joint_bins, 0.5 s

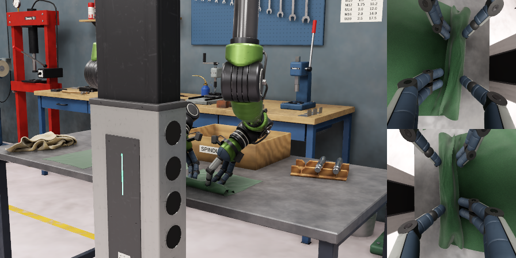R joints -21 -19 88 39 -113 15, 172 -46 28, -21 42 -88, 97 0 -22, 24, tips 0 -20 145, 12 21 147, -12 21 146. L joints -19 -19 89 38 -114 14, 175 56 29, -20 -42 -88, -97 0 22, 30, tips 0 24 146, 12 -23 147, -12 -23 146. Torso joints 839. Base. Camera -1058 -889 458, 79 59 -17, 60 -80 0

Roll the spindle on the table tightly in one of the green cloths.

120 115 142 123 148 125 58 128 124 128 128 130 128 128 130 128 119 114 143 123 151 124 70 128 131 128 128 126 127 128 126 129 128 128 128 128
